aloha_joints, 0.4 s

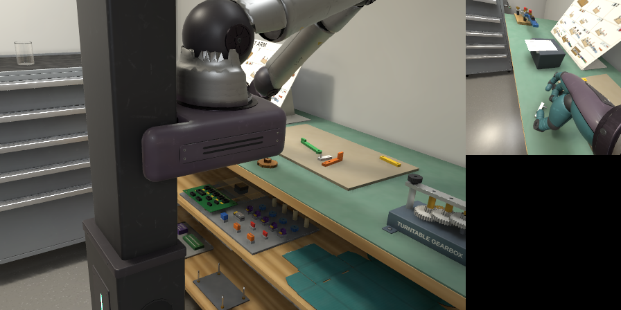R joints -2 73 47 102 20 -8 -54, 376 417 905, -31 26 -91, 60 80 3, 29, tips 16 16 107, 16 78 107, 6 43 74, -10 40 66, -21 39 60. Torso joints 815. Base. Camera -321 -604 1301, 53 77 -36, 83 -56 4
[-0.039, 1.277, 0.813, 1.784, 0.348, -0.146, -0.950, 0.30, 0.016, 0.016, 0.107, 0.016, 0.078, 0.107, 0.006, 0.043, 0.074, -0.010, 0.040, 0.066, -0.021, 0.039, 0.060, 0.815, 0.000, 0.000, 0.000]

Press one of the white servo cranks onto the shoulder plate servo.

[0.017, 1.422, 0.856, 1.778, 0.325, -0.246, -0.915, 0.31, 0.015, 0.016, 0.107, 0.016, 0.078, 0.107, 0.007, 0.043, 0.075, -0.010, 0.040, 0.066, -0.021, 0.039, 0.060, 0.815, 0.000, 0.000, 0.000]
